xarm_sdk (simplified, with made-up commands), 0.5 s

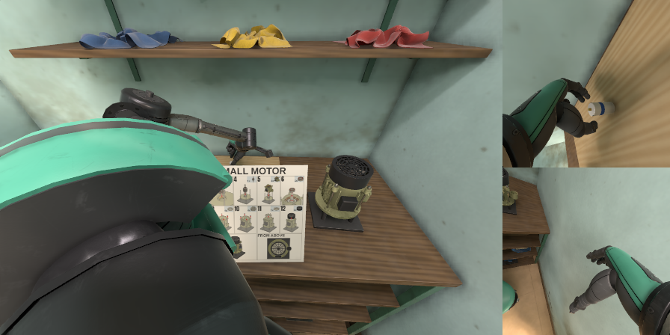R 259 -376 481, 0 0 -100, 99 14 0, 96, tips 15 -12 123, 21 106 124, 4 106 125, -13 107 122, -28 104 102. L 336 672 82, -41 29 -86, -59 -81 1, 50, tips 15 -15 124, 24 -79 126, 6 -80 125, -10 -40 66, -21 -39 60. Base. Head 57 39. Camera 50 72 580, 42 65 -63, 84 -55 -1
right.set_servo_cartesian([258.6, -376.0, 481.1, 179.7, -0.1, 97.8])
right.set_gripper_position(850)
right.move_thumb(14.9, -12.1, 123.1)
right.move_index(21.1, 105.7, 124.2)
right.move_middle(3.9, 106.3, 125.3)
right.move_ring(-12.5, 106.7, 121.6)
right.move_little(-28.2, 104.4, 102.2)
left.set_servo_cartesian([336.4, 672.2, 82.2, 179.6, 30.3, -36.4])
left.set_gripper_position(443)
left.move_thumb(15.0, -14.5, 124.2)
left.move_index(23.6, -79.4, 125.5)
left.move_middle(6.4, -79.8, 125.1)
left.move_ring(-9.5, -40.3, 66.1)
left.move_little(-20.9, -38.8, 59.8)
base.move(0.0, 0.0, 0.0)
head.move(56.9, 39.0)

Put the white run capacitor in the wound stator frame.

right.set_servo_cartesian([259.3, -376.2, 480.9, 179.8, -0.1, 97.8])
right.move_thumb(14.9, -12.0, 123.1)
left.set_servo_cartesian([337.5, 672.2, 65.2, 179.7, 30.2, -36.4])
left.set_gripper_position(444)
left.move_thumb(15.2, -14.2, 124.3)
left.move_index(23.6, -79.2, 125.5)
left.move_middle(6.5, -79.6, 125.1)
left.move_little(-21.4, -38.8, 59.7)
head.move(56.8, 39.0)
